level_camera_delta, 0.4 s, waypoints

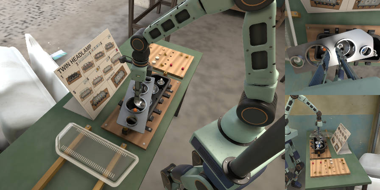R 20 619 569, 0 100 -1, 18 1 98, 26. Base. Camera 765, 5 74 67, 100 -6 0

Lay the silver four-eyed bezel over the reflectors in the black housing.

R549521575500529500493
